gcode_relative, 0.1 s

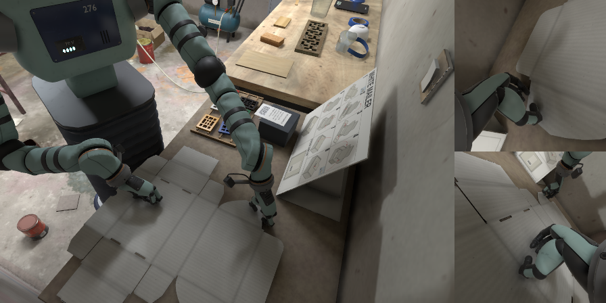R 401 -63 -4, 1 1 -100, 85 53 1, 9, tips 12 23 86, 15 53 87, 5 37 61. L 640 153 1, -21 1 -98, -98 3 21, 11, tips 14 -24 89, 14 -59 91, 5 -37 60. Base. Camera 819 -175 665, -47 47 -75, 66 75 6

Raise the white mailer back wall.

T1 G91 G1 X0.0 Y0.0 Z0.0 A0.0 B0.0 C0.0 S16.8
T2 G91 G1 X-0.5 Y-0.2 Z0.4 A0.0 B0.0 C0.0 S17.7
